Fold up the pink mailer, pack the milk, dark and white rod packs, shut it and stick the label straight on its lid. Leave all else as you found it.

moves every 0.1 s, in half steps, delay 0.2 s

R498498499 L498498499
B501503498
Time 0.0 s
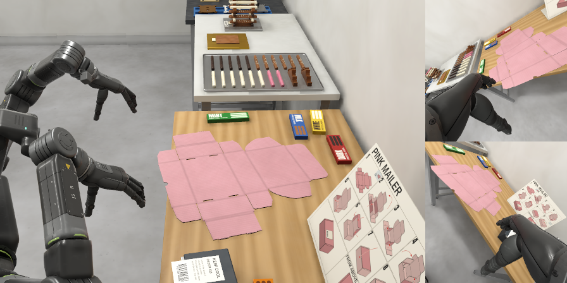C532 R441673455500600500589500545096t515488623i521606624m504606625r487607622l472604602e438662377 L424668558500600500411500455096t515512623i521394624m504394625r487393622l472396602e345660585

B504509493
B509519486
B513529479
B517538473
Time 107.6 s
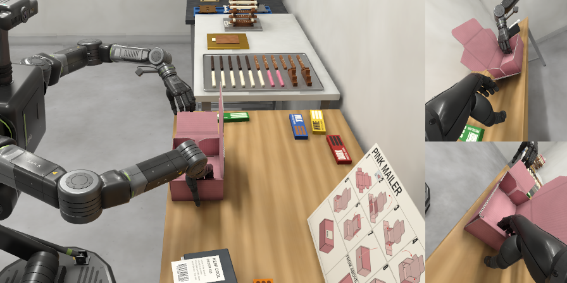C532 R488717521514599496501504600066t515506624i521587625m504587625r487588621l472590609e425662450 L468702616516596478447528580050t515486624i521421625m504421625r488420621l472419609e379666676

L525476457473524486500e533522481
Ri501507499 L525470448473522486500
L527476437476522490500
L528488431477526492500
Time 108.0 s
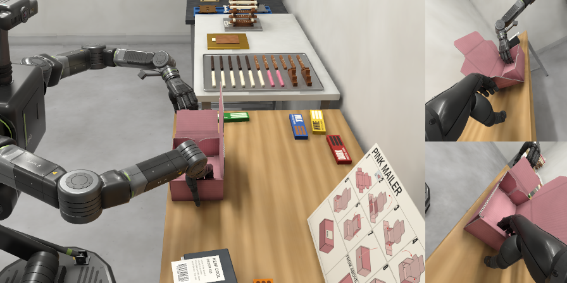C532 R488717521514599496501504600065t515506624i521587626m504587625r487588621l472590609e425662450 L472699608520590462460543581050t515486624i521421625m504421625r488420621l472419609e384670673

R498520499 L529496427477528492500
L529498427477528492500
L528502431483524493500e560528446
L524506433488522496500m499500500e556518446
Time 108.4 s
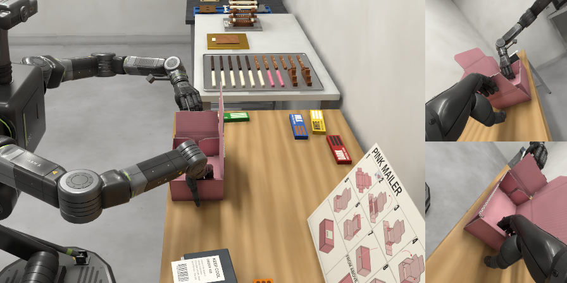C532 R488718521514599496501504600066t515506624i521587625m504587625r487588621l472590609e425662450 L477696594517582445477557579050t515486624i521421625m504421625r488420621l472419609e396678664

Ri501507501 L521512439498516499500
L517516446504514502500
L511514463504508500500i500496500
Li500495501m501500500
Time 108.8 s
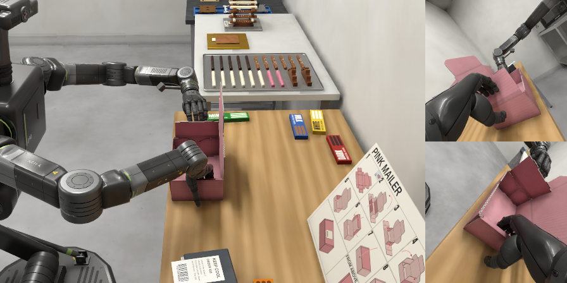C532 R488717521514599496501504600065t515506624i521587625m504587625r487588621l472590609e425662450 L482697582511578438489563577048t515486624i521425625m504421625r488420621l472419609e406680654

Li500495501
Li500495501
hold
Ri501508499 L501504494508500502500t500502500i500495500m500498500r500498500l500498500
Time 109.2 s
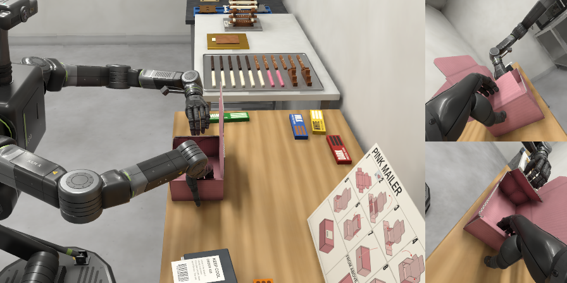C532 R488717521514599496501504600065t515506624i521587626m504587625r487588621l472590609e425662450 L483698578510579439491562578050t515486624i521421626m504421625r488420621l472419609e407680652

L504510484523500503500
L509514475536500505500
L509516471540500505500
Ri500508500 L510518473540500505500i500501500
